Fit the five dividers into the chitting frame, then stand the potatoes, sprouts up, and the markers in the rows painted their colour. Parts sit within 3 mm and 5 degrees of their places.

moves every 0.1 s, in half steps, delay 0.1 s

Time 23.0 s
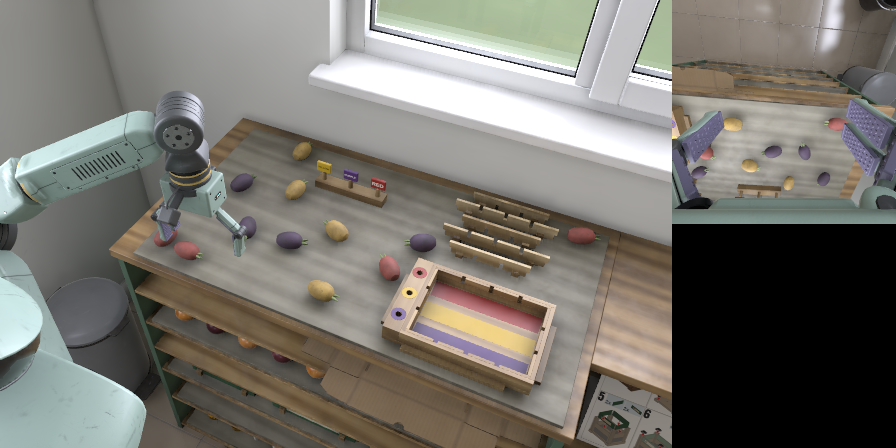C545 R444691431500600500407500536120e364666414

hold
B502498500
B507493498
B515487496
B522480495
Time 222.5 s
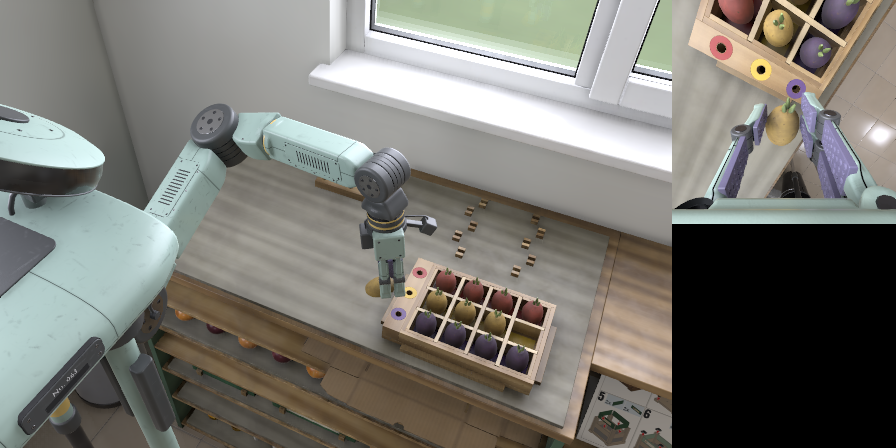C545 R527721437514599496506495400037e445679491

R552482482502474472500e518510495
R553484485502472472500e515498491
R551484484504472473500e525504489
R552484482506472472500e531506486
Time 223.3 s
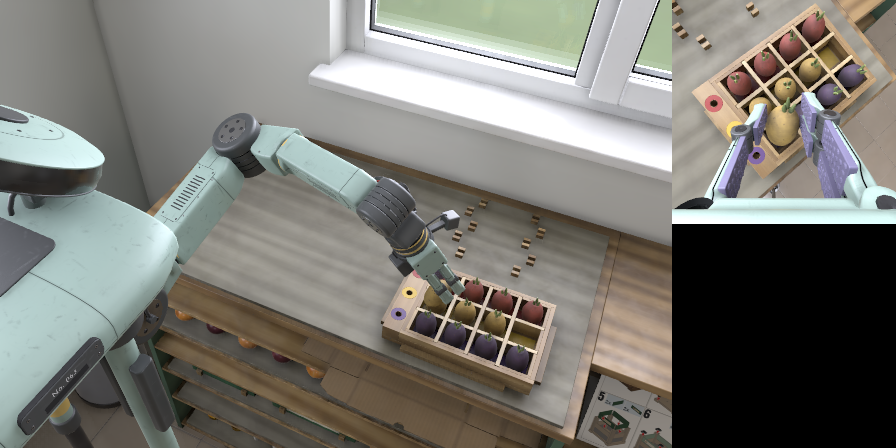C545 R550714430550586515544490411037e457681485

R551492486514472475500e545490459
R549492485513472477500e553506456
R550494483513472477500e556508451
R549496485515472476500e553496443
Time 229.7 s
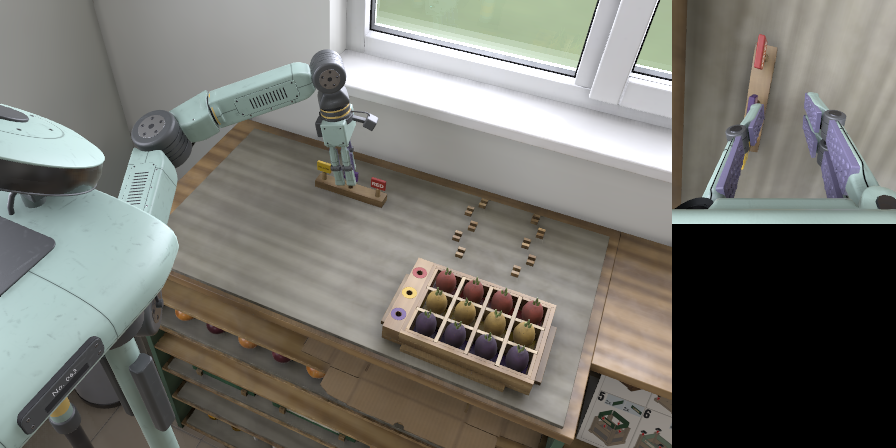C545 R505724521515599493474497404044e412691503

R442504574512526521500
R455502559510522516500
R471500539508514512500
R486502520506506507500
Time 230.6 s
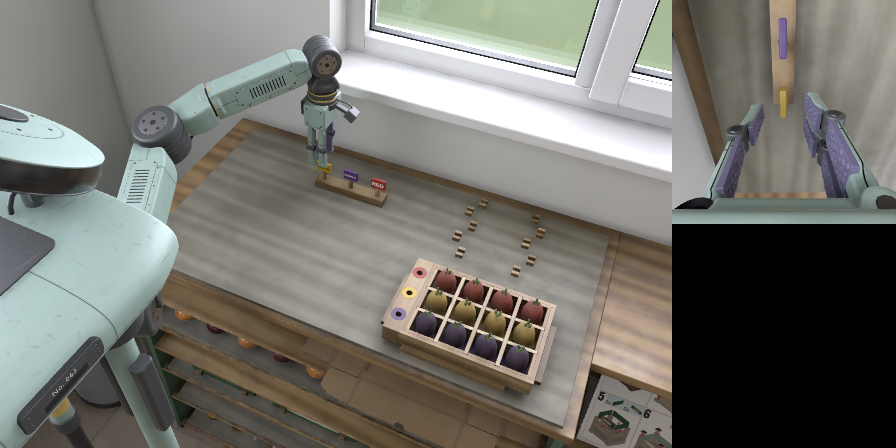C545 R493725537500600500455500410044e413688502

R499544502e493502501
R500532500
R500516500
hold
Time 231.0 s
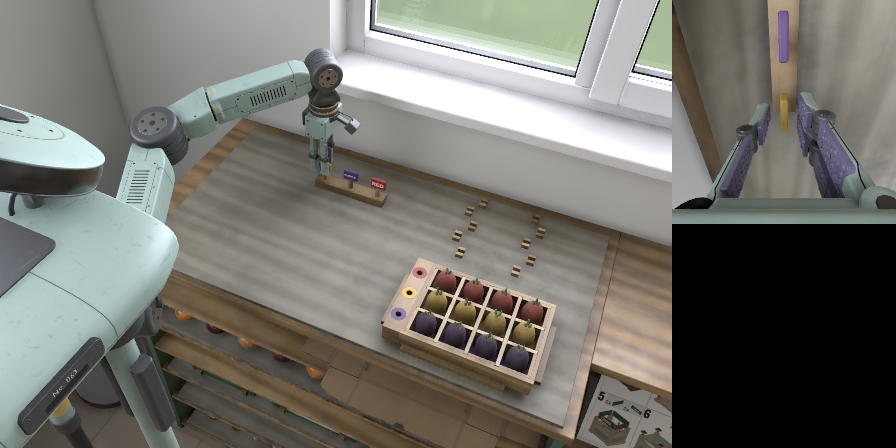C545 R493733537500600500455500411030e411689502

hold
hold
R500500500498498499470
hold
R500500500500500500500
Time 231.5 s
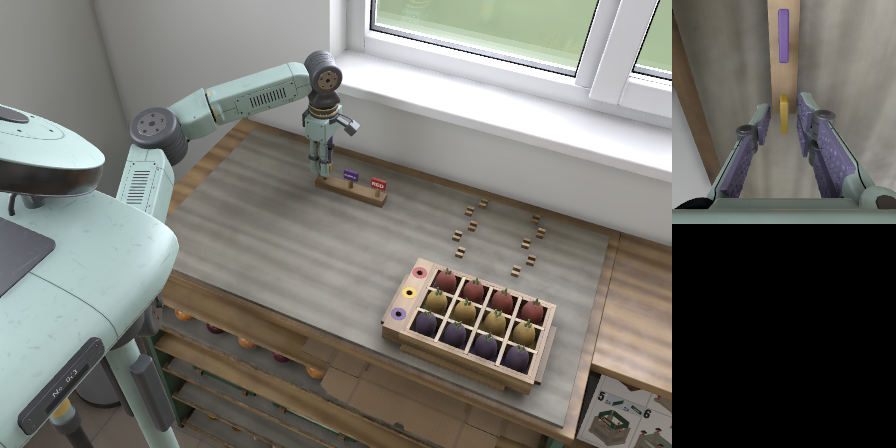C545 R493734537500600500456500410030e411690502

hold
hold
hold
hold
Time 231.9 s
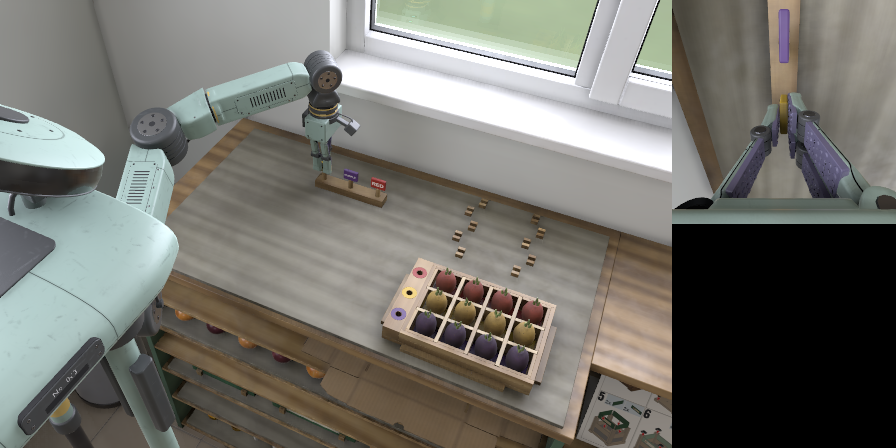C545 R493734537500600500456500410008e411690502

hold
hold
hold
R500490500
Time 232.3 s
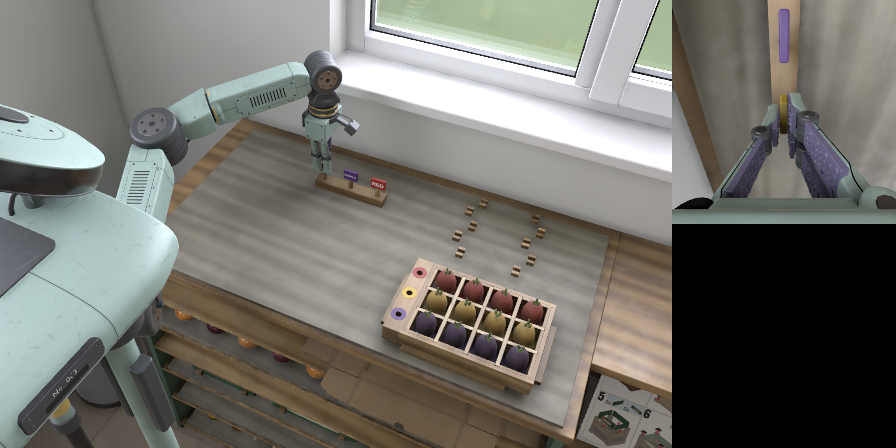C545 R493734537500600500456500410007e411690502

R500474500
R504462491
R512460475
R525466450
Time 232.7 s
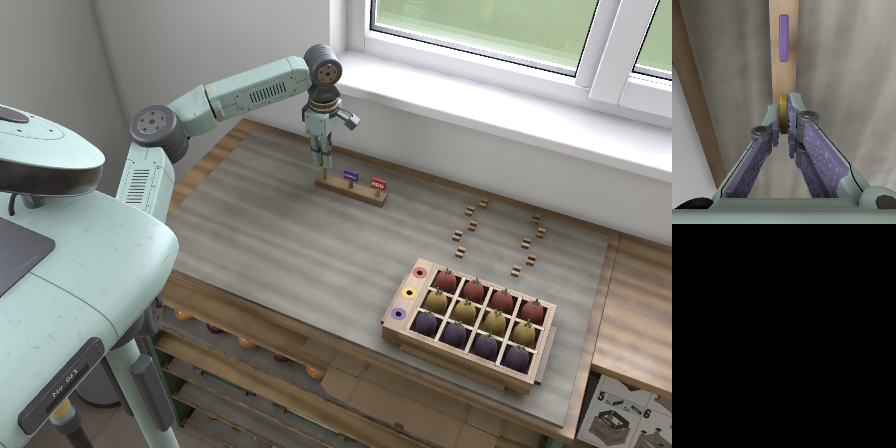C545 R493729537500600500456500410007e412687502

R537478425
R544488410
R545492406
R546490405
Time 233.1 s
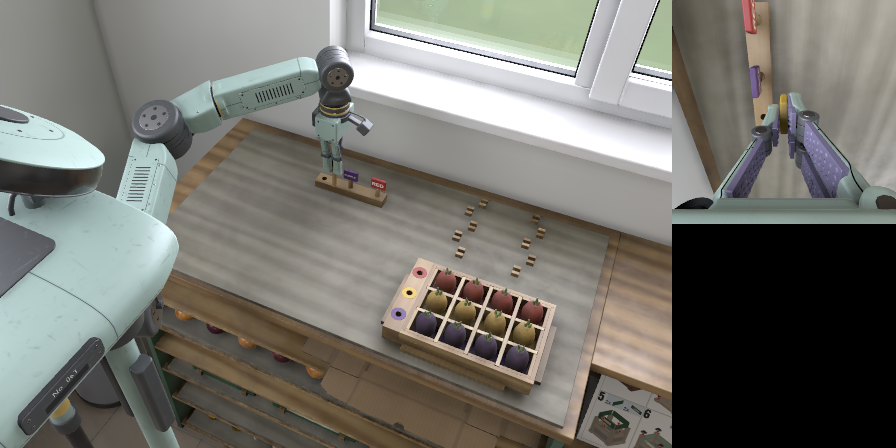C545 R500724522500600501456500410007e415683500

R545490406
R545490406
R544490404
R544490404500502500500
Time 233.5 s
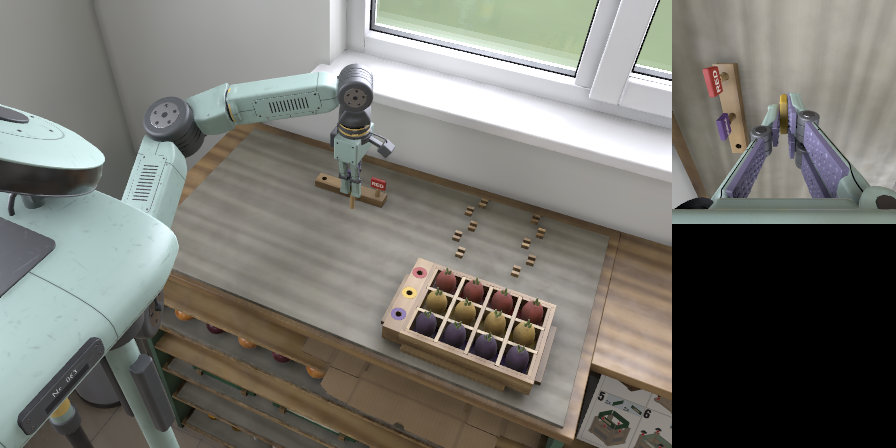C545 R510722501500600500456500410007e422680498

R545490406
R544490408
R544490408
R546490405
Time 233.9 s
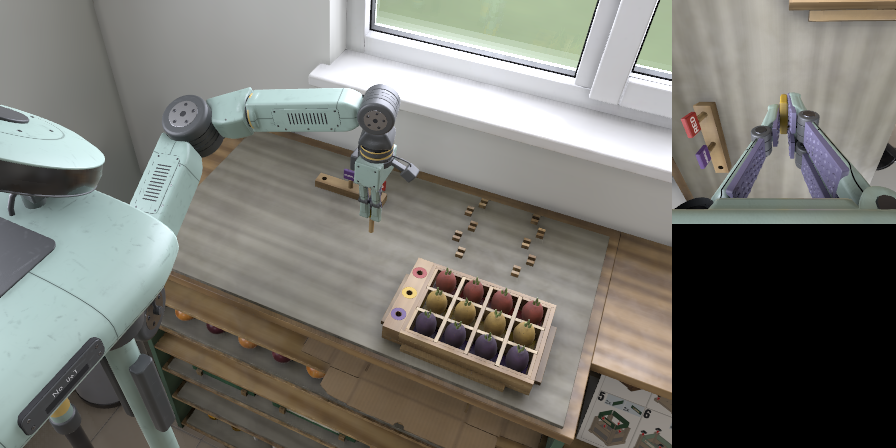C545 R520719480500600501455501411007e433677495

R546490405
R545490406
R544490408
R539502421
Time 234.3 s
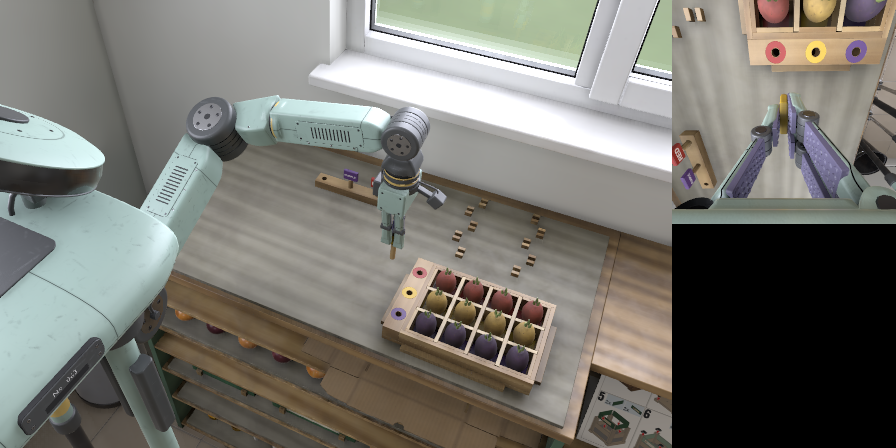C545 R530717459499600501455500411007e446674488

R528520440
R517532464
R508534484
R502524496
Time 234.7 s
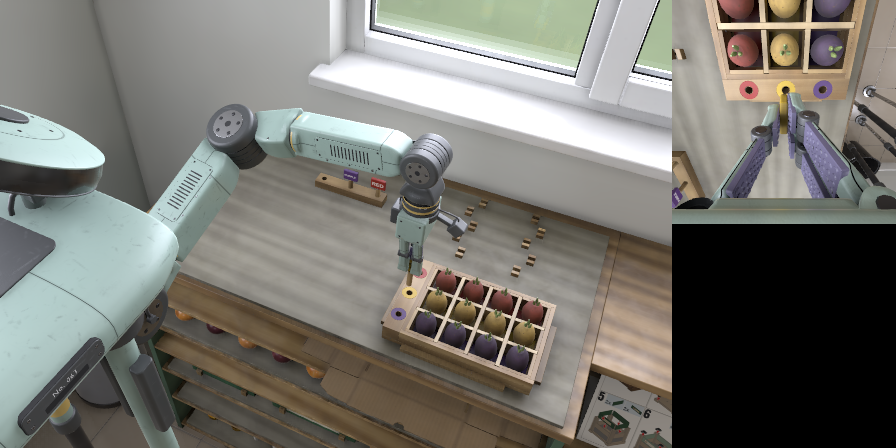C545 R536720446500600501455501411007e455674482

R499510502
hold
hold
R499502502
R499506502
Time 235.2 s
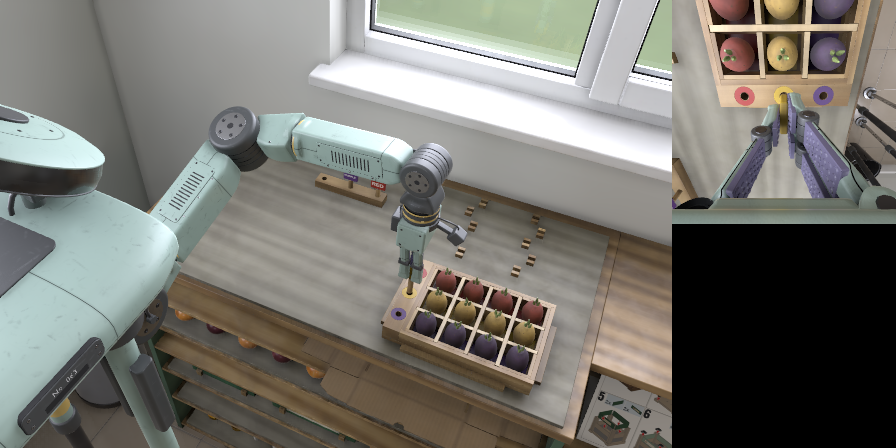C545 R536724445500600500455500411007e455676483

R499508502
R500508500
R500510500
R500512500
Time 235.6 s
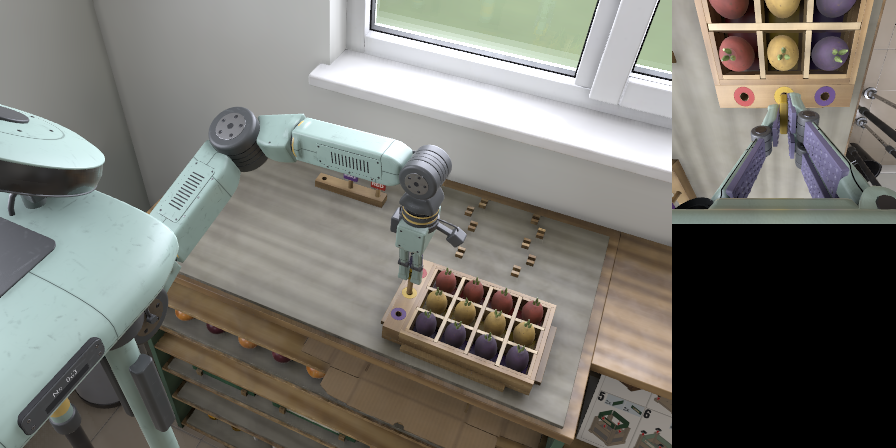C545 R536725445500600500455500411007e455676483

R499508502
hold
hold
R500510500
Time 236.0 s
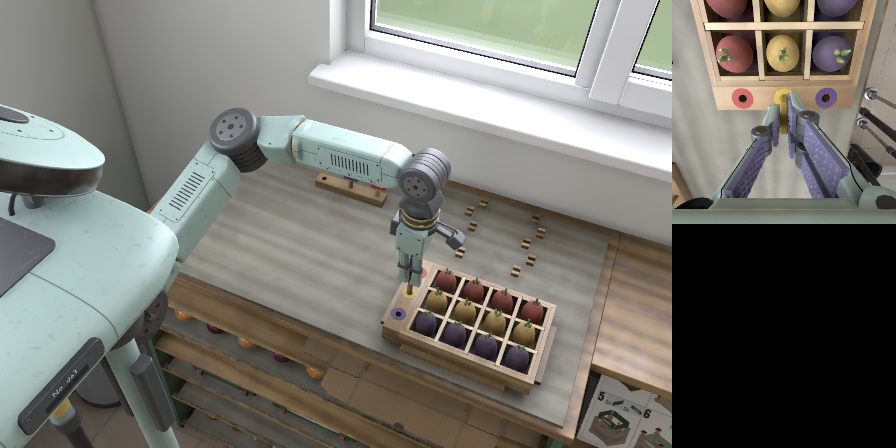C545 R536726445500600500455500411007e455677484

R500522500
R500526500
R500522500
R499516502
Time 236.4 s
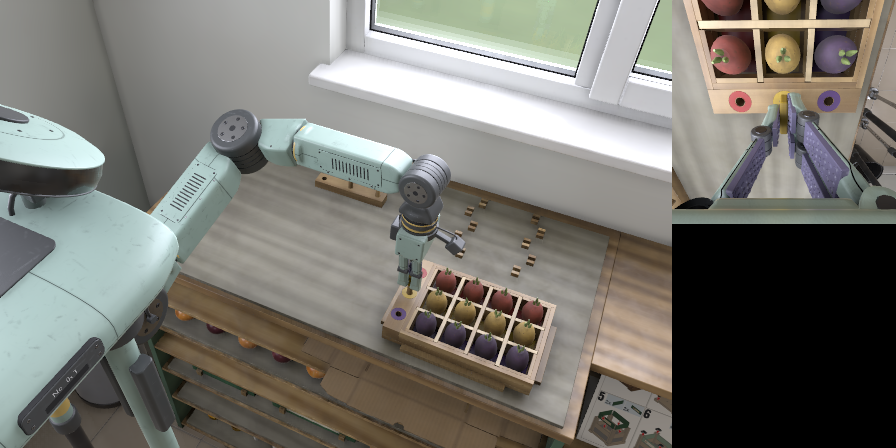C545 R536730445500600501455500411007e456678484

R500510500
hold
R500506500
hold
hold
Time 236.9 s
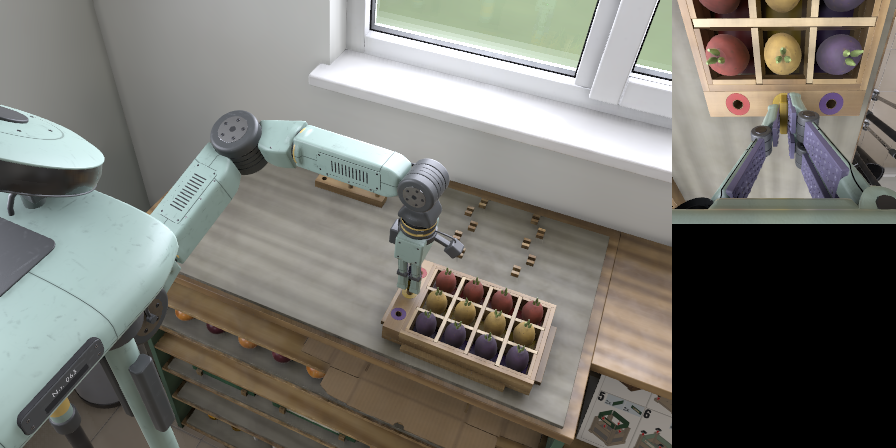C545 R536732445500600500455500411007e455679485

R500506500500500500523
hold
hold
hold
hold
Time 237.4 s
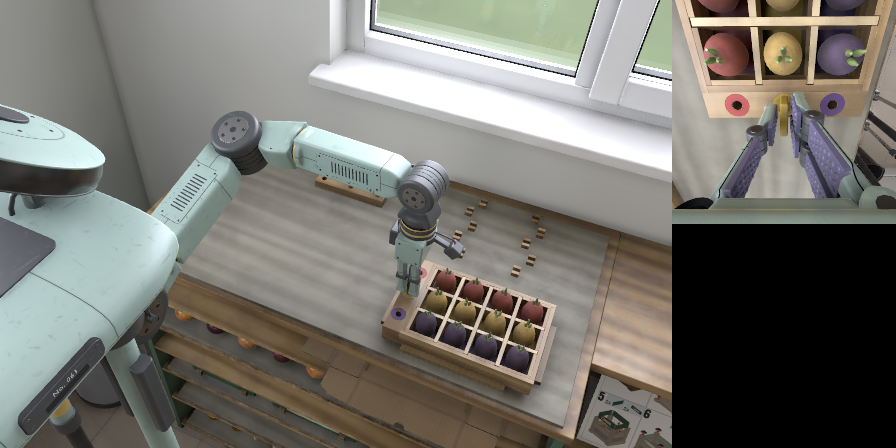C545 R536733445500600500455500411018e455679485

hold
R500488500
R500468500
R499450502
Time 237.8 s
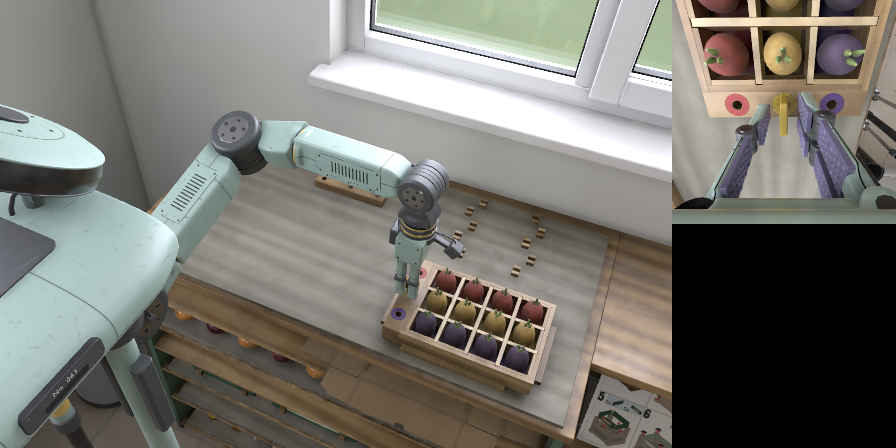C545 R536732445500600500455500411030e455679485

R499440506
R498446519
R494460537
R489478557
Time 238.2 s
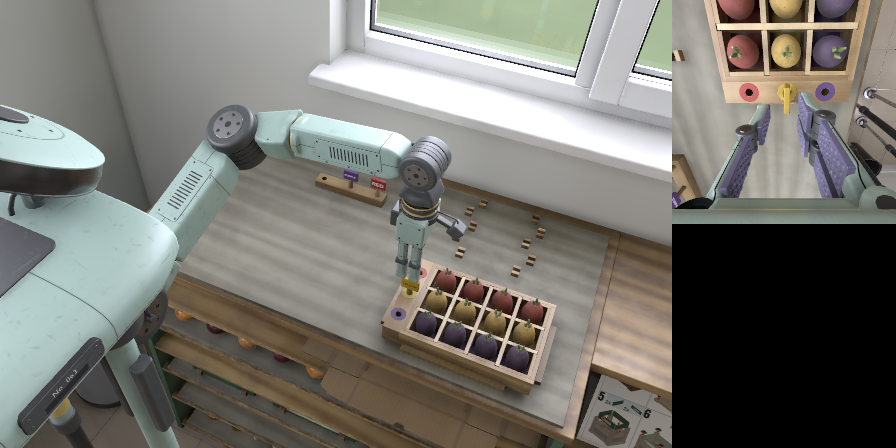C545 R536720447500600500455501411030e454674483

R487494580
R485508594
R484512598499498502500
R484514603
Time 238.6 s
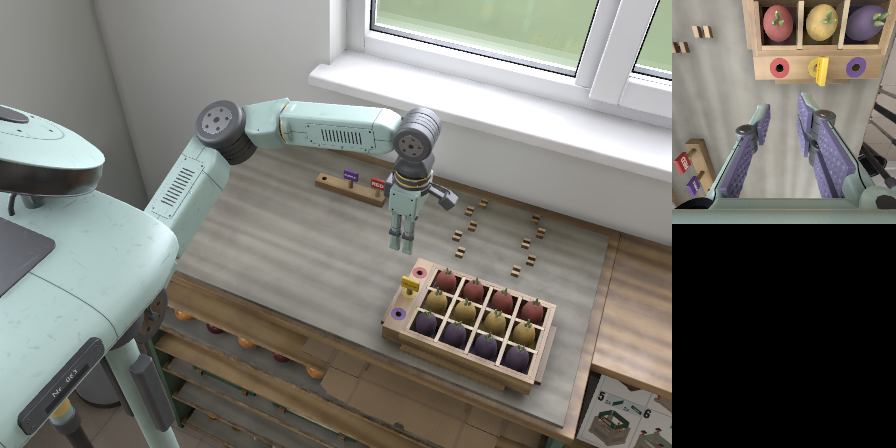C545 R533718463500600500455500411030e448675487

R485514601
R484512598
R483512600
R482514602
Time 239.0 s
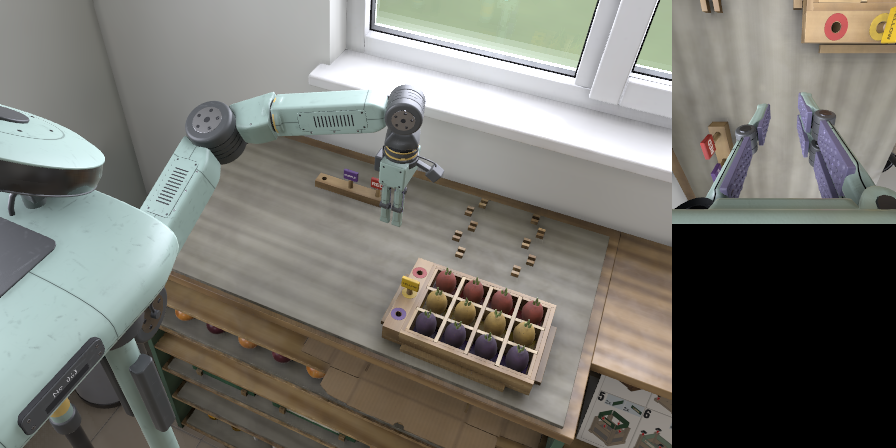C545 R530720486500600500456499410030e442679492

R484514603
R485512599
R484512598
R486512584
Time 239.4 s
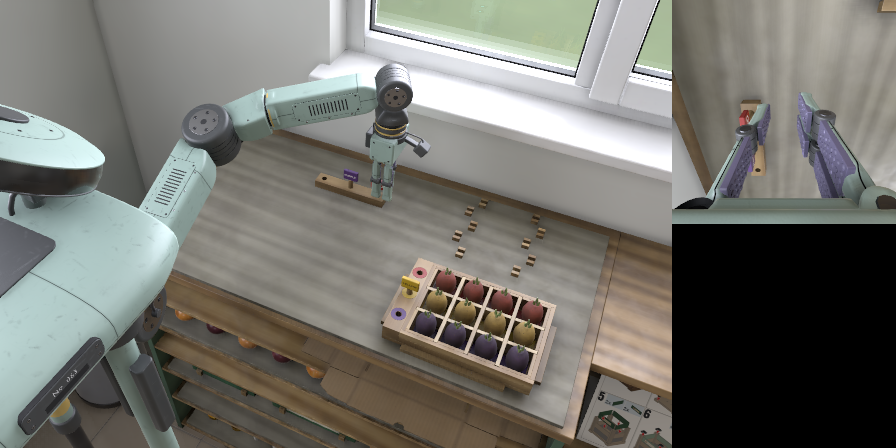C545 R526723508499600499456499410030e440682494

R490508559
R496502533
R499500511
hold
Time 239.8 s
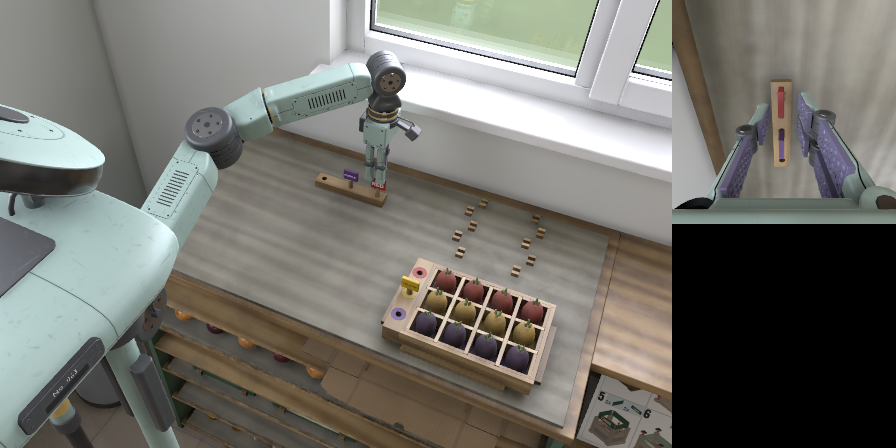C545 R524725522499600499456499410030e440684495

hold
R501522503
R502540505
R503542503
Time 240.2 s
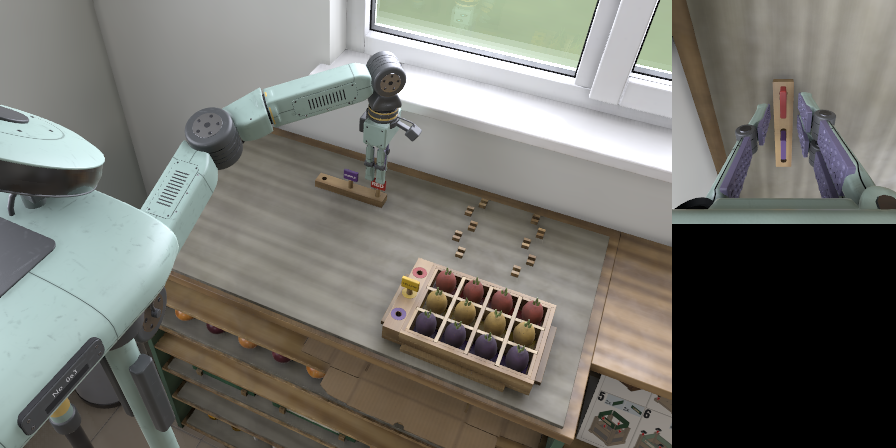C545 R524727522499600500456500410030e440685495

R500532500
R501516498
R500504500
hold
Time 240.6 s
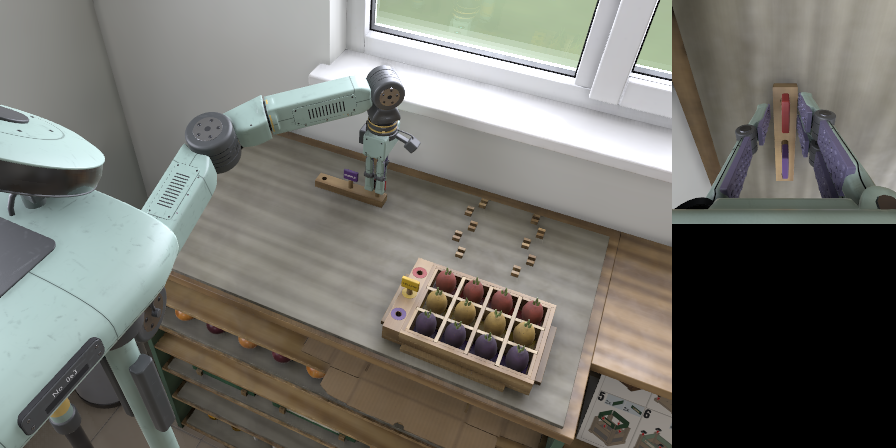C545 R524734522499600500456500410030e439688497

hold
R500500500500500500470
hold
hold
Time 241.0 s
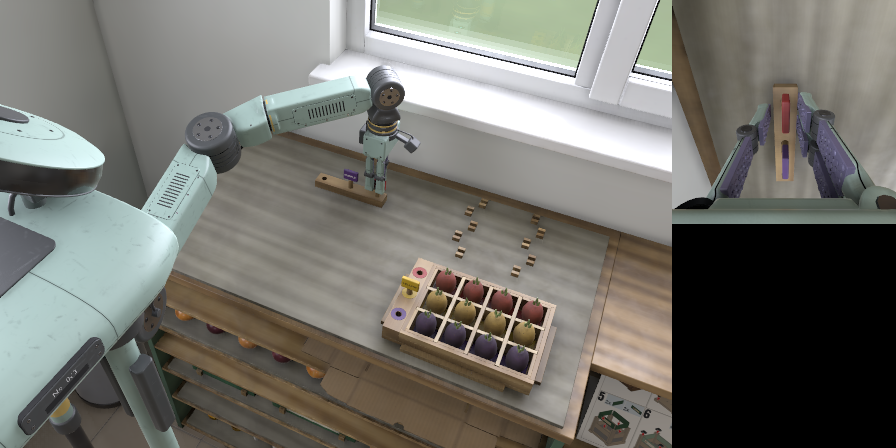C545 R524734522499600500456500410026e439688497

hold
hold
hold
hold
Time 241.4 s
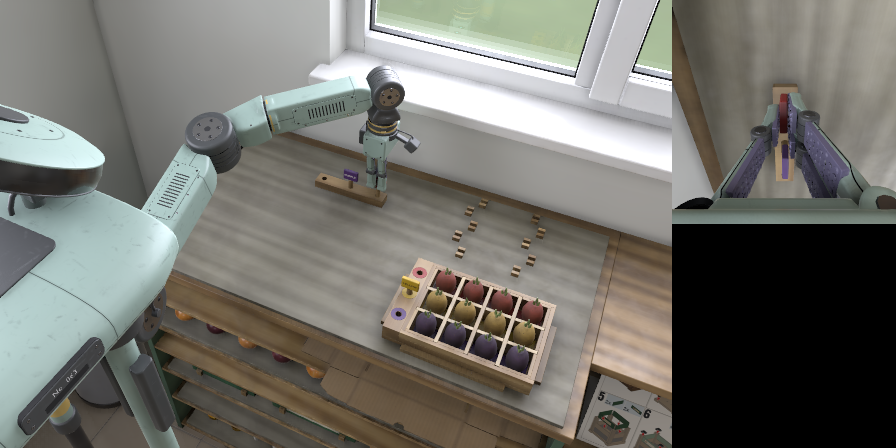C545 R524734522499600500456500410008e439688497

hold
R500498500
R500482500
R502464496
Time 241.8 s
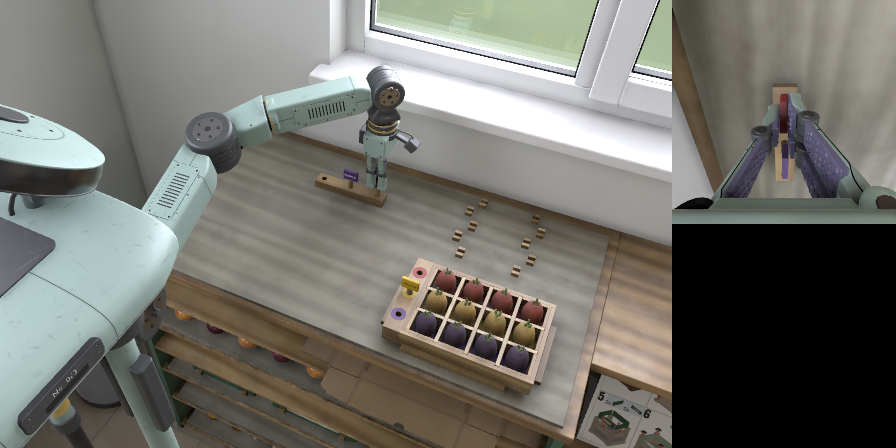C545 R524733522499600500456500410007e439688497

R506458483
R510462463
R519470434
R525480412
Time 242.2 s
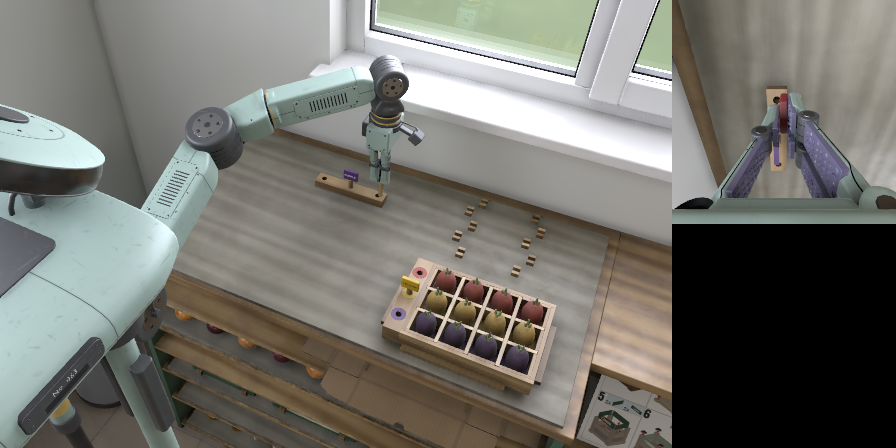C545 R526725517500600500456500410007e441684495

R529484399
R530484401
R531484400
R528486401
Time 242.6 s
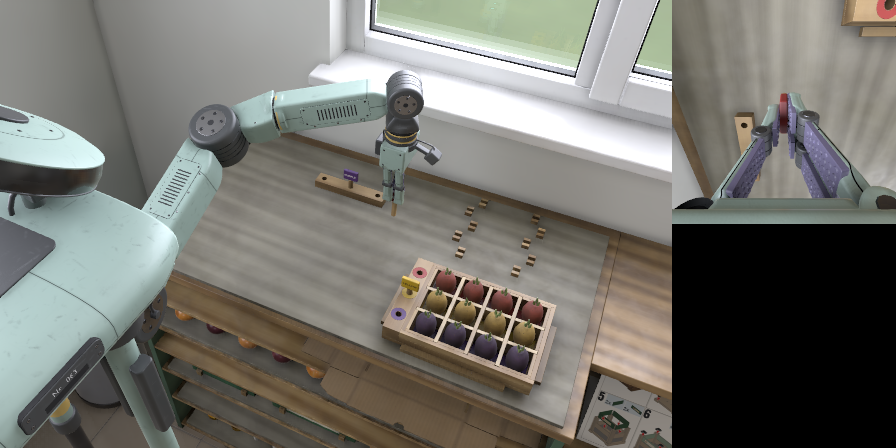C545 R532721495499600501456500410007e444681492

R528486401
R528484401
R528486405
R527490407
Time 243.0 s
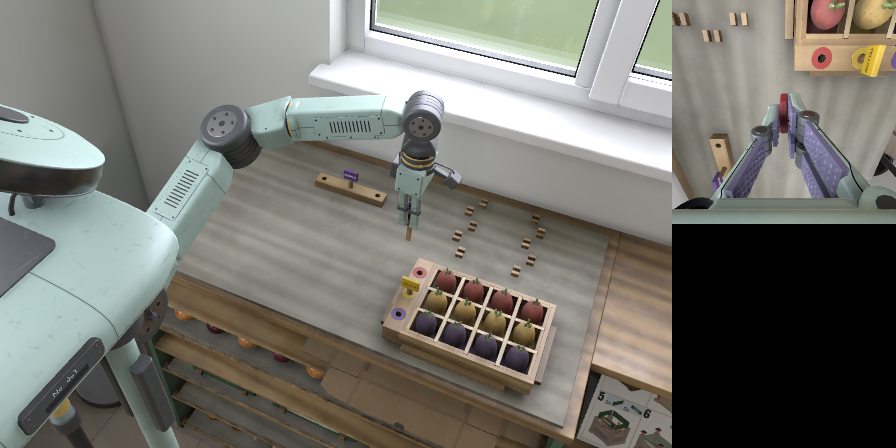C545 R538718473499600500456500410007e450677487

R522508424
R514526449
R507532475
R502528490
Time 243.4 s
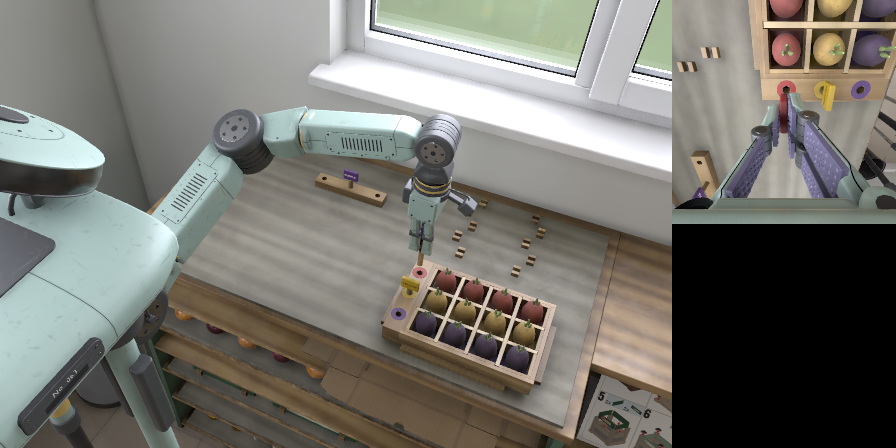C545 R542721459499600500456500410007e457677483

R500516500
R499506502500502500500
hold
hold
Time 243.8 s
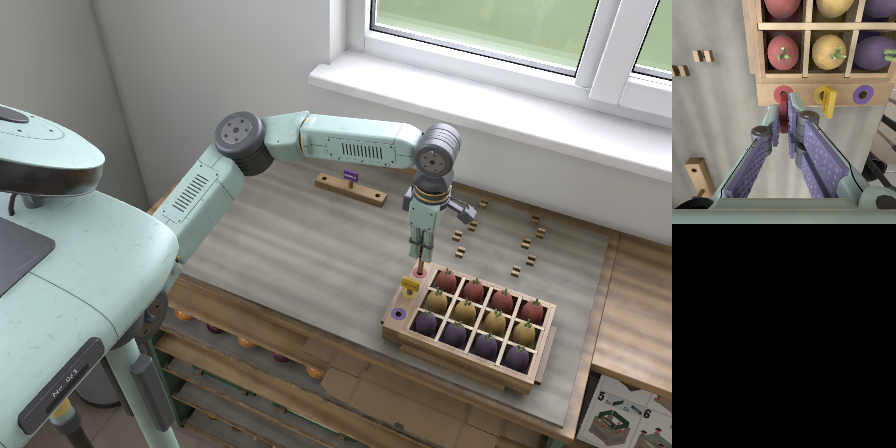C545 R542724458499600500455500411007e457679483

R500502500
R500504500500498500500
R498508499
R497508501
R499510502
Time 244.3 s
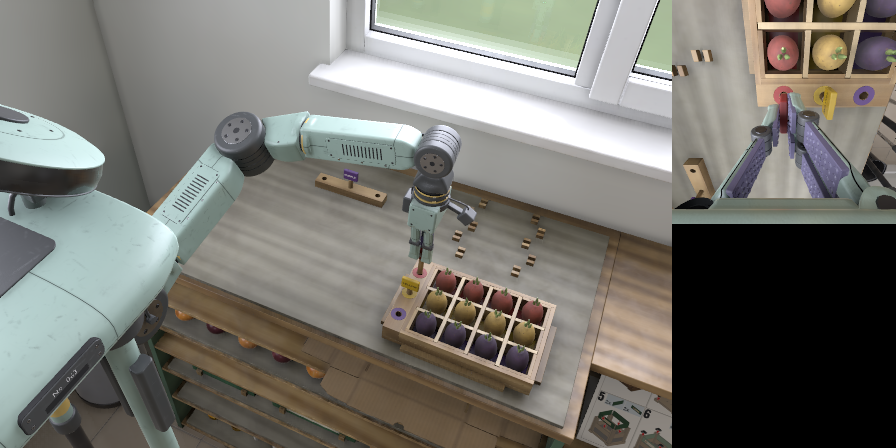C545 R542725458499600500456500410007e457679484

R500512500
hold
hold
hold
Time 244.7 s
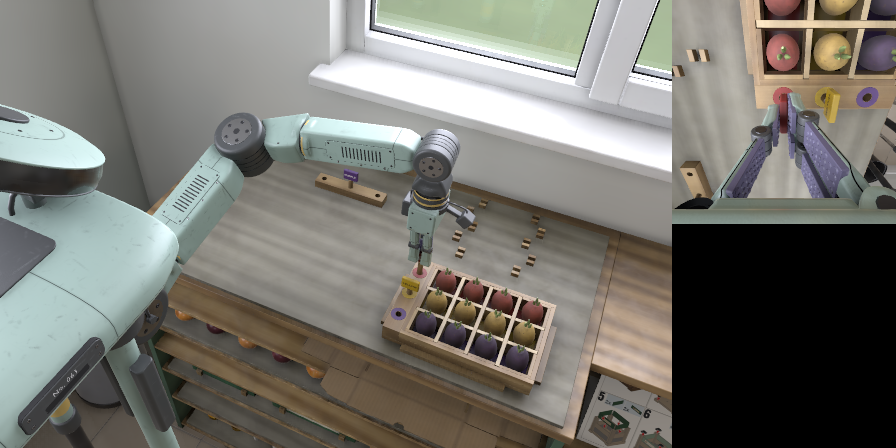C545 R542727458499600500456500410007e457680484

hold
R500510500
R500522500
R500526500
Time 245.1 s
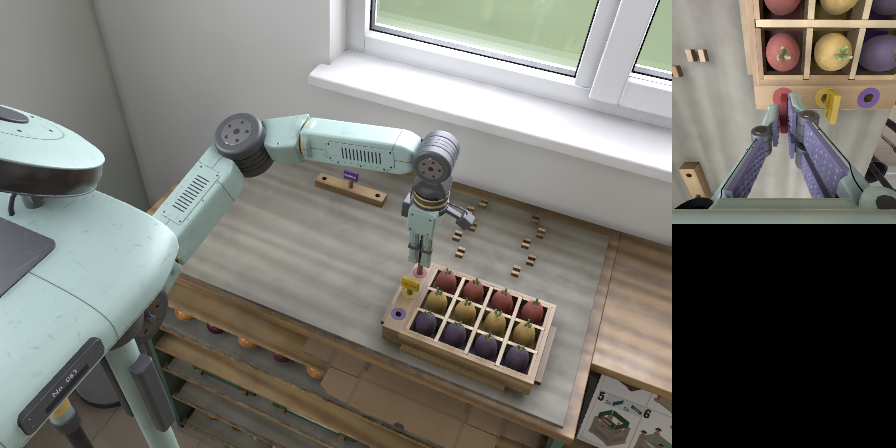C545 R542728458499600500456500410007e457680484

R500522500
R500514500
R499510502
hold
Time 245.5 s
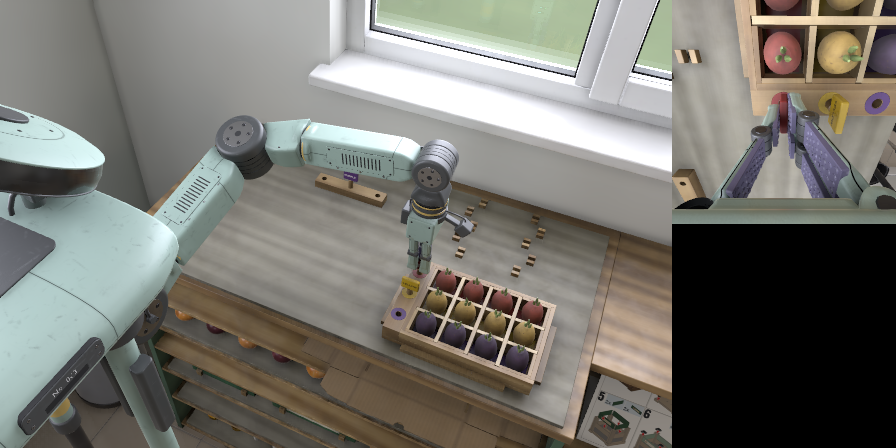C545 R542732458499600500456500410007e457682485

hold
R500506500500500500523
hold
hold
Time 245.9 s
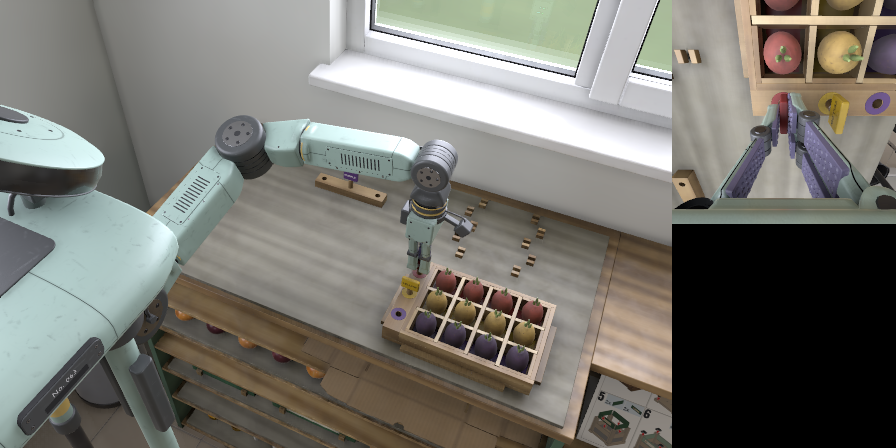C545 R542732458500600500456500410010e457682486

hold
R500498500
hold
R500488500
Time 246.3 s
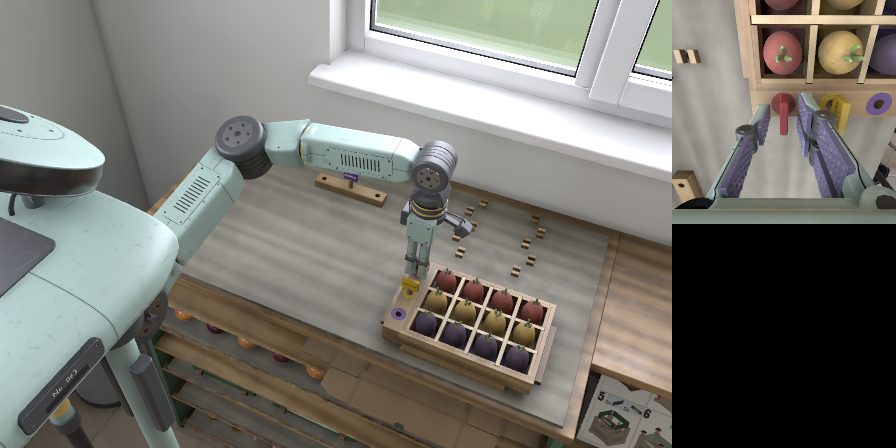C545 R542733458500600500456500410030e457682486

R500466500
R499448502
R497440505
R492446516
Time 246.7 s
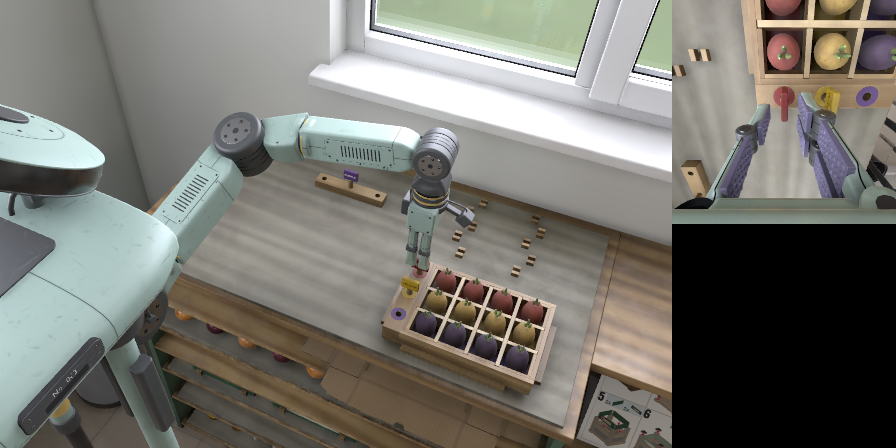C545 R542724459500600500456500410030e457680484

R484460535
R474480556
R463496575
R457508588
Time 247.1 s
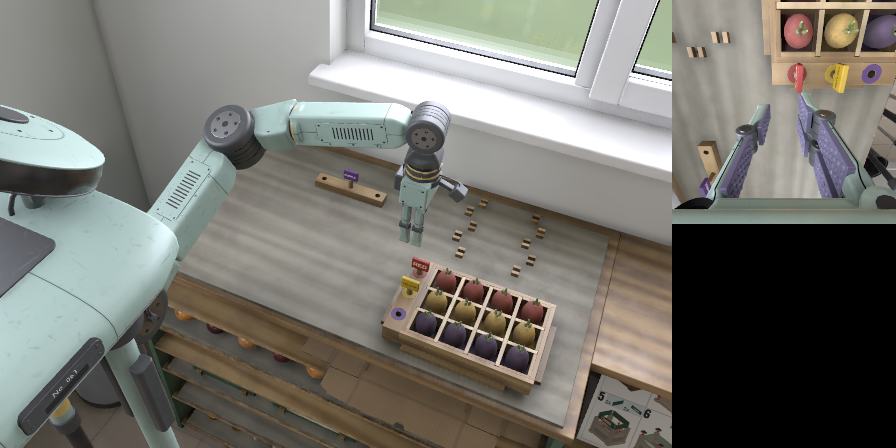C545 R538717468500600500456500410030e453676485

R455512594
R456512592
R456512590
R456512592
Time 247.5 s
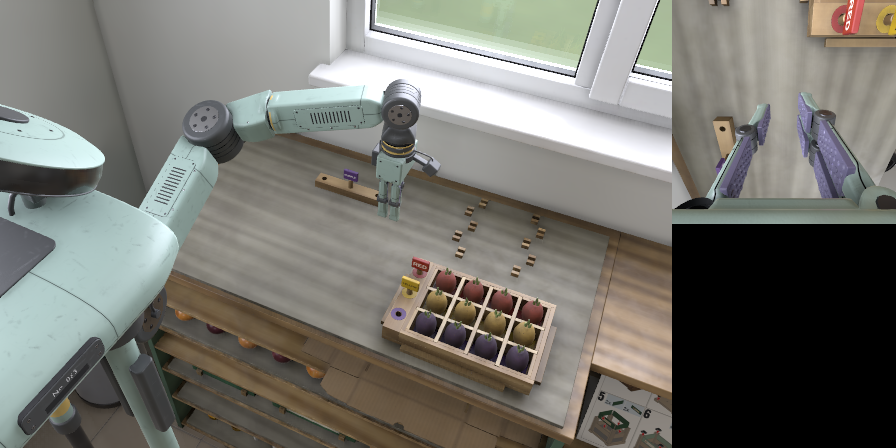C545 R528719488500600500456500410030e441678492

R455514594
R455514594
R455512594
R456512592
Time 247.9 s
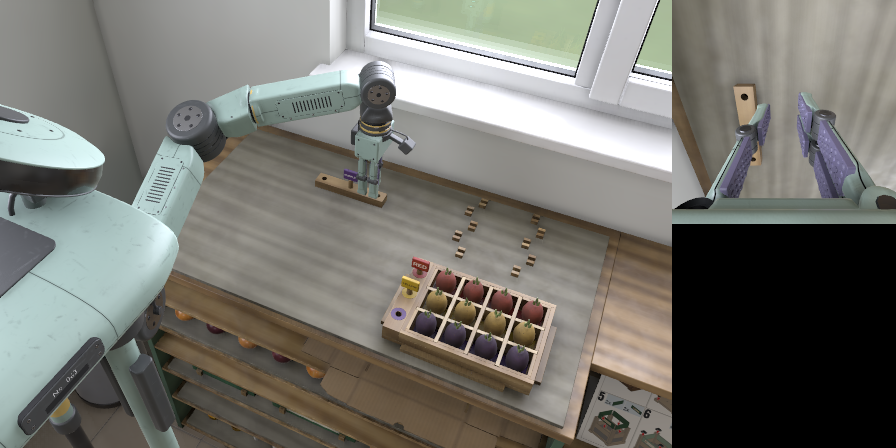C545 R518722509500600500456500410030e432681497

R456512592
R462510577
R474508556
R486504531502502501500
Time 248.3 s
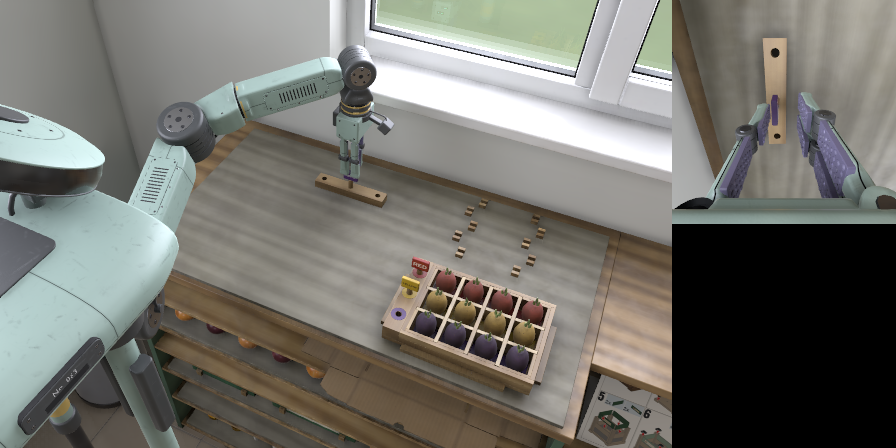C545 R509725527500600499456500410030e426684499

R495502511
hold
hold
R502520501
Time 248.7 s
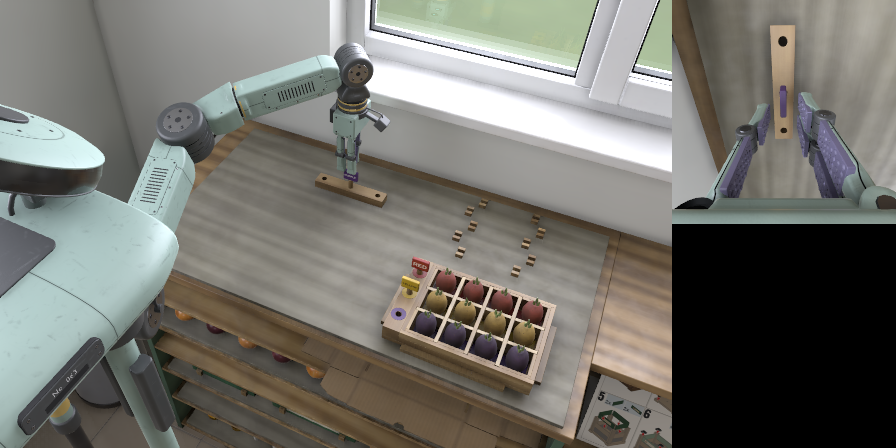C545 R508725529500600500455500411030e426684499

R501540503
R499544502
R499532502
R500516500
